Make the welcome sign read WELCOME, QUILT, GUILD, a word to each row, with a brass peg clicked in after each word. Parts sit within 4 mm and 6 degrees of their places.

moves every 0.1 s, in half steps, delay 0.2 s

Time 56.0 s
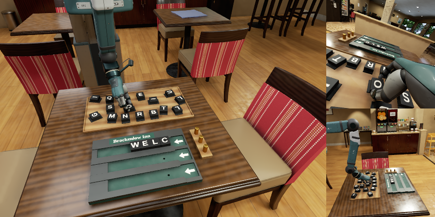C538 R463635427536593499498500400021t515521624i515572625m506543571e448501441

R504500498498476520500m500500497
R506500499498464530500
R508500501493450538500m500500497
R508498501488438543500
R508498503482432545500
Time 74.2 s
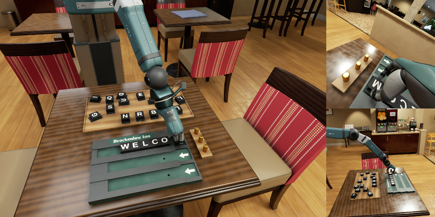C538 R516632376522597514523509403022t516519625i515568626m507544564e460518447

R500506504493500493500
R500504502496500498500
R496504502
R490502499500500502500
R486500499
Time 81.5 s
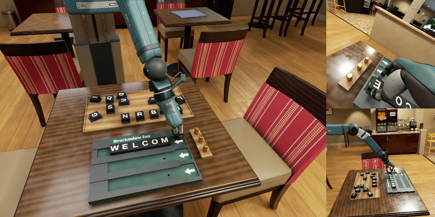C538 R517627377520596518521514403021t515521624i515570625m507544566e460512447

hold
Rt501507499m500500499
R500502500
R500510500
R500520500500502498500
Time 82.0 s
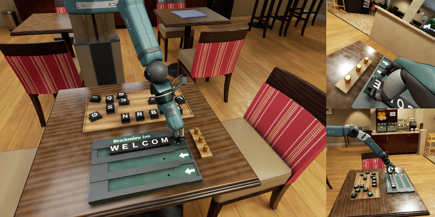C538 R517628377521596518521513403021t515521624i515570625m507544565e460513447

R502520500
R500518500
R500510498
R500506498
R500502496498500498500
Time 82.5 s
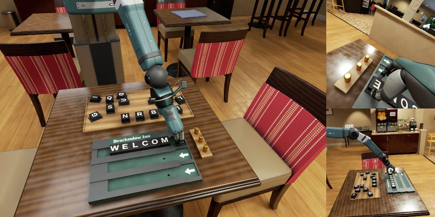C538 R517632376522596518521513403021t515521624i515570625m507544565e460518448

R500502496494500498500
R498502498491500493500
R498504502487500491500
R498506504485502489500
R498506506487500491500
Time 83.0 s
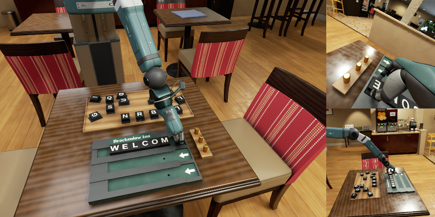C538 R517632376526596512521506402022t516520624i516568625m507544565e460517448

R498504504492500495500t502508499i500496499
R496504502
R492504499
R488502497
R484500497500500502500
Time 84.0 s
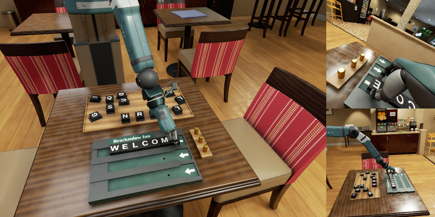C538 R509633375527596505521499402021t516521624i515569625m507544565e457513445

R465500491500500504500
R474500494500500504500
R484500497
R492500497
hold
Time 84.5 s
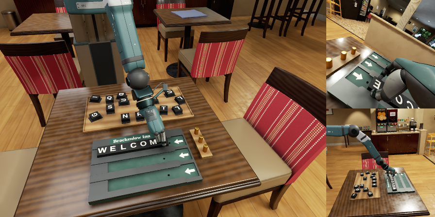C538 R501633373523597504521499402021t516521624i515570625m507544565e454511444

hold
Rt500503499i500497499
R500500498t499500500i499500500
Rt500498500i500502500
R500496500t500496500i500505500
R500488500
R504476500t500498500i500504500m500500501
R518464501500498500500t499501500m500499505
R536460505500496498500t499506500i500495500m499499509
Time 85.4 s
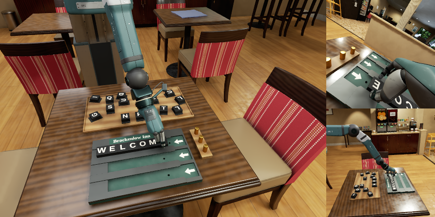C538 R501631373523597504521499402028t516517624i515574625m507544565e454509443

R562468505498492498500i500495500
R582482509498490498500t500505500i500495500
R596492510498488496500
R599498510496488496500t501506499i501494499m500501499
R594500510496490496500t500501500i500498500m500501501
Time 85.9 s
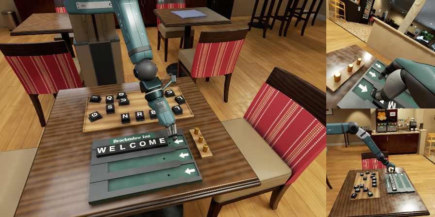C538 R517624375524597505528498404019t515523624i515571625m506543573e460508447

R584502509498492496500t500504499i500495499m500500499
R562500507498494496500t499499500i499502500m500500502
R538500505m500500501
R518500501
hold
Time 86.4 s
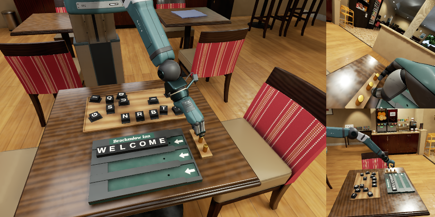C538 R536624376527596505534495406016t515525624i515569625m506543574e466519452

hold
R500500502
R500500502
R500510500
R498522500
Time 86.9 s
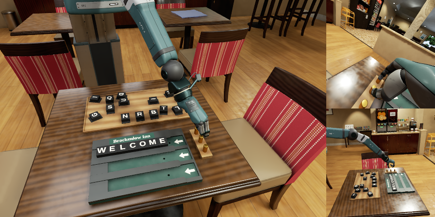C538 R537624377527596505534495406017t515525624i515569625m506543574e466519452

R498530500
R500526498t500502500i500497500
R500522500t500503500
R500516500t500502500
Rt500503500i500497500
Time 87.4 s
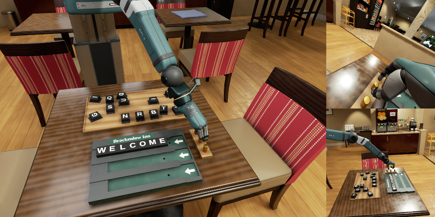C538 R537630376527596505534495406014t515526624i515568625m506543574e465527453

Rt500499500i500501500
Rt500504499i500496499m500500499
Rt500503500i500496500m500500501
Ri500497501
Rt500502501i500498501m500500501
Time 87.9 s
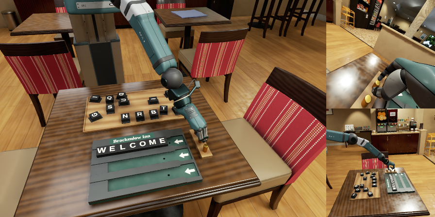C538 R537631376527596505534495406008t515530624i515564625m506543574e465529454

Rt500502500i500495500
Rt500503501i501494500
Rt500504500i501494500
Rt500501500i500498500
Rt500505498i500494498m500500498
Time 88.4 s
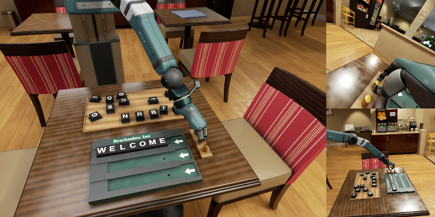C538 R537631376527596505534495406004t515532625i516560626m506543575e465529454

Rt501510497i502489496m500500497
Rt501513496i502487495m500500497
Rm500500497
Rt501514496i502487496m500500497
R500500500m500500497
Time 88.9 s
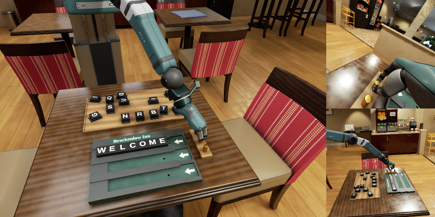C538 R537631376527596505534495406003t515532624i516558625m506543571e465529454

Rm500500497
hold
R500498500i502487495m500500497
R500494500
R500488500m500500497
R500482500
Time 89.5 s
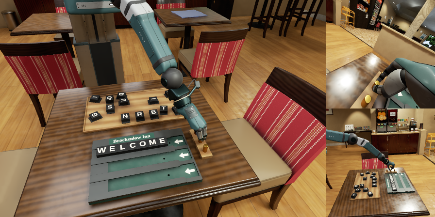C538 R537631376527596505534495406003t515533624i516558626m506544567e465528453

R494480500m500501497
R486480499500502500500
R468480499500504500500
R446476498502508500500
R428480496502510500500
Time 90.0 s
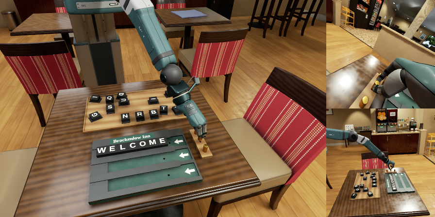C538 R534626376528596504533495406004t515533624i516558626m506545563e465519452

R420488497502512500500
R418502497502512500500
R424510496502512500500
R436516497502510500500
R454516498502508500500
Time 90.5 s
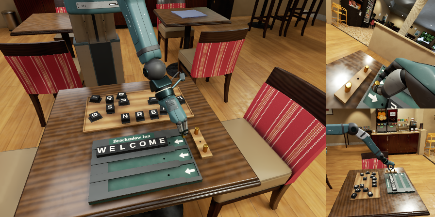C538 R514624375528596503523496403004t515533624i516558626m506545563e459507447

R474514498
hold
hold
hold
R498504500500502500500
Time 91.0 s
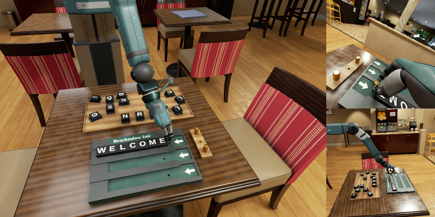C538 R508627375528596503520497402004t515533624i516558626m506545563e457507445

R496510500502502498500
R496512500
R498508500t502514496
R500506500500500500500
R500506500
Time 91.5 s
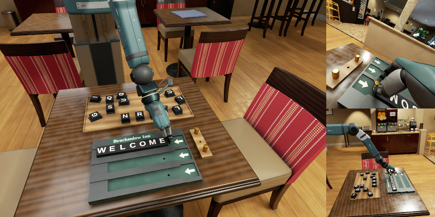C538 R507629375529596503519497402004t515533624i516558626m506545563e457509445

hold
R498502500
hold
hold
hold
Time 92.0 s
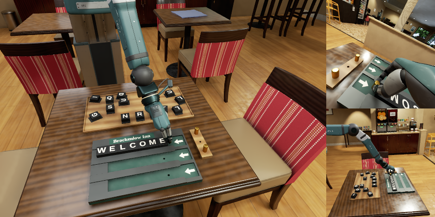C538 R507630375529596503518497402004t516533624i516558626m506545563e457509445

R500504500t502516495i502485495
R500506500
R500506500
R500506500i503485494
hold
hold
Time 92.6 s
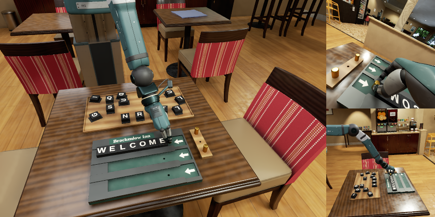C538 R507630375529596503518497402003t516533624i516558626m506545563e457510445

hold
R500506500t501519493i502482493
R500508500t502524490i503477490
R500512500t502525490i504477490
R500518500i504476489
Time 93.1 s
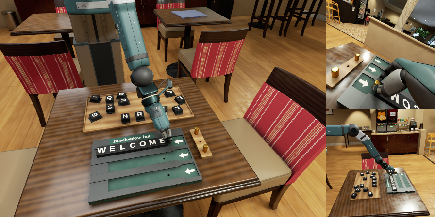C538 R507630375529596503518497402003t516534624i516558626m506545563e457510445

R500522502t502523491
R498526502
R498528502
R500524502t501524491i503476489
hold
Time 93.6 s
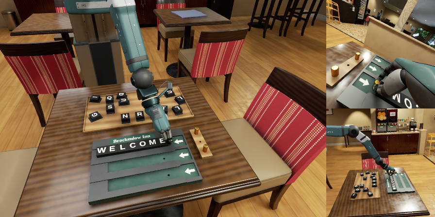C538 R507632375529596502518497402003t517534624i517558625m506545563e457513445

R500524500
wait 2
R500516502t501522492i503479491
R500510502t501520493i503480492
R498502500t501519494i503482493
R498496500t501518494
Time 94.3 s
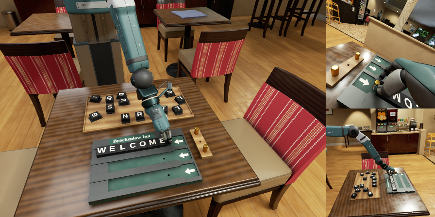C538 R507632375529596503518497402003t516533624i518557625m506545563e457512445

R502494500
Rt506517494i501483493
Ri503484494
Rt506517495
hold
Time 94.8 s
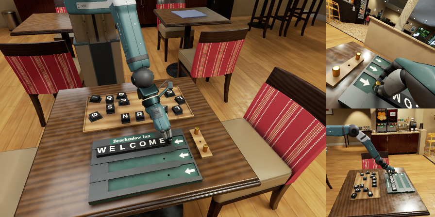C538 R508632375529596503519498402003t513533624i516558625m506545563e457511445

hold
R498500498t502508497i501492497
Rt499500500i499500500
Rt500498500i500502500
R498498500t500499500i500501500
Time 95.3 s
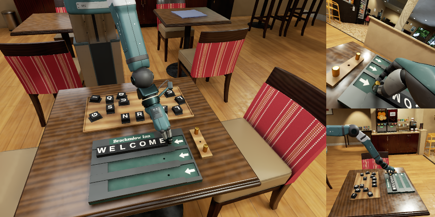C538 R507632375529596503519497402004t515532624i516558626m506545563e457512445

R498490502t500498500i500503500
R496482504t500495500i499507500m500500501
R489474511t500484500i499520499m500499505
R478474522m500499504
R463480539500500502500i500512500m500498507
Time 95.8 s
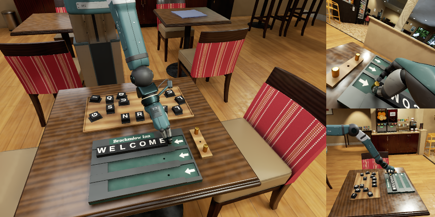C538 R507629375529596503518497402012t514527625i516564626m506545563e457507445

R445490554500498504500t501496500i500503500m500500506
R428496572500498506500m500500506
R415500587500500506500
R401500600501500506500
R393500608501502508500
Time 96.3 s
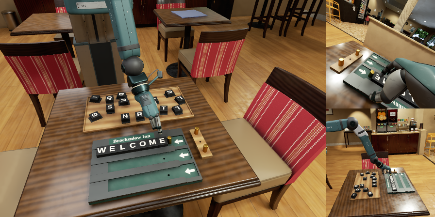C538 R493625389526597502519497402032t515514625i515579625m506543573e453494445

R390500611501502508500m500500501
R388502611501504508500
R389502609501504508500
R391502607501506508500
R399502600501508506500
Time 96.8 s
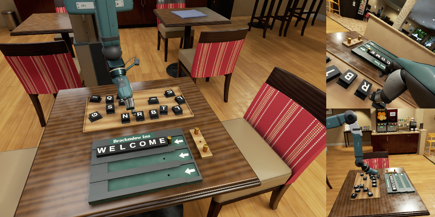C538 R465625417520598501517498401032t515514625i515579625m506543574e445487443

R410504591501508506500
R428506572501508506500
R443510556502508504500
R461510537502506502500
R474510522500504502500
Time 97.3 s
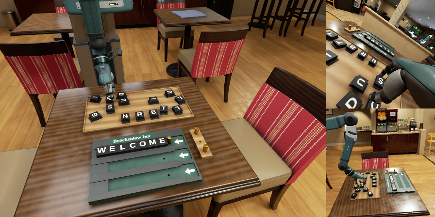C538 R441626441514599501509499400032t515514625i515579625m506543574e436493438

R487506511
hold
hold
hold
R500510500
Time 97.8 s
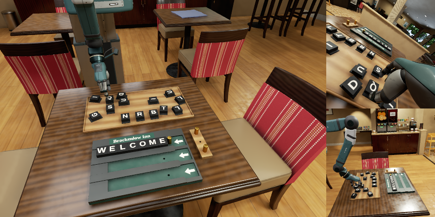C538 R438628444514599500508499400032t515514625i515579625m506543574e434496437

R500522500t500501500i500499500
R500526500t500505499i500495500m500500499
R500524498t500504500i500496500m500501500
R500520500t500504500i500497500m500500499
R500514500t500503500i500496500m500500501
R500510500t500504500i500495500
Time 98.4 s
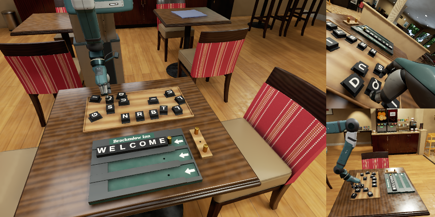C538 R438633444514599500508499400026t515518624i515575625m506544574e434502436

Rt500504500i500495500
Rt500504500i500495500
R498500500t500502500i500498500m500500499
Rt500506499i500494499m500500497
hold
Rt500508498i501492498m500500497
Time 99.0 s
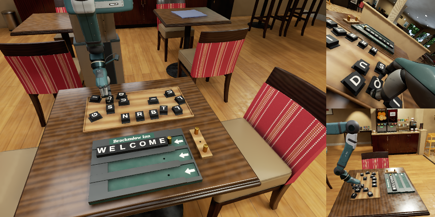C538 R438635444513599500508499400021t515521625i515571626m506543573e434503436

Rm500500497
R502498498m500500497
R507486493500498500500m500500497
R515470485500496500500
R529450470500496498500m500500497
R544440453498494496500
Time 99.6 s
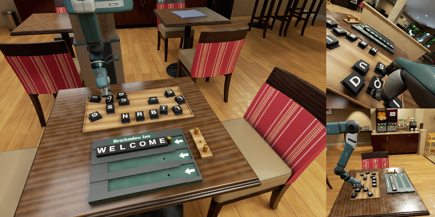C538 R438633443513599500508499400020t515522624i515570625m506543568e435499436

R564442433497492494500
R579454418497492494500m500501498
R597474400497492492500
R610490389495494490500
R616498381495496488500
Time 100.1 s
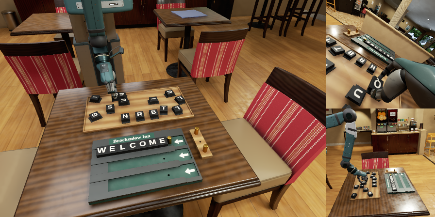C538 R454620427517598499514497401020t515522624i515570625m506544565e442482443

R619500377495496488500
R617500377495498488500
R617500377497500488500
R616500379497500488500
R612502383495500488500
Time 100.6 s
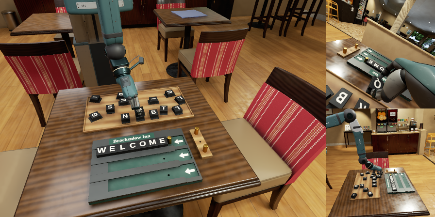C538 R487619393528596497517492402021t515522624i515570625m506544564e452488445

R599506394495502490500
R584510407497502490500
R568522425497502492500
R553534440497502492500
R533536461
